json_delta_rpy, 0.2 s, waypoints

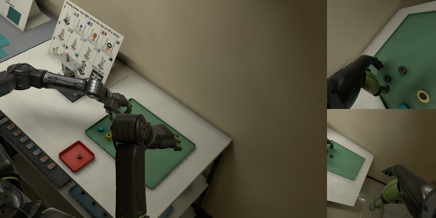R 418 -326 1227, 0 0 -100, 100 0 0, 96, tips 15 -12 123, 21 106 124, 4 106 125, -13 107 122, -28 104 102. L 614 100 848, 0 0 -100, -98 19 0, 58, tips 15 -10 124, 24 -83 125, 6 -83 125, -10 -40 66, -22 -39 59. Base. Camera 9 -709 2017, 50 46 -74, 75 -65 11

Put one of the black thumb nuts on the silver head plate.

{"right": {"position": {"x": 0.1, "y": -0.1, "z": -0.1}, "rotation": {"roll": 0.0, "pitch": 0.1, "yaw": 0.0}}, "left": {"position": {"x": -1.8, "y": 1.9, "z": -16.4}, "rotation": {"roll": 0.0, "pitch": 0.1, "yaw": 0.0}, "grip": 0.35, "thumb": {"thumb_x": 0.0, "thumb_y": -11.7, "thumb_z": 0.0}, "index": {"index_x": 0.0, "index_y": 12.9, "index_z": 0.1}, "middle": {"middle_x": 0.0, "middle_y": 12.9, "middle_z": 0.0}, "ring": {"ring_x": 0.0, "ring_y": -0.1, "ring_z": -0.4}, "little": {"little_x": 0.2, "little_y": 0.0, "little_z": 0.0}}, "base": {"forward": 0.2, "left": 0.0, "turn_left": 0.0}}
